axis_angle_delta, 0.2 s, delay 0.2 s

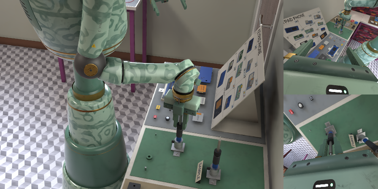R 208 -338 115, 0 0 -100, 63 -78 0, 20. L 428 120 306, -14 -90 -41, -97 21 -13, 110. Base. Camera -325 -1104 952, 36 71 -61, 89 -45 0

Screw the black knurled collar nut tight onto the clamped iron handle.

right position: 0.0 0.0 0.1; rotation: 0.00 0.00 -1.00 23.0; gripper: 0.0
left position: 0.0 0.0 0.0
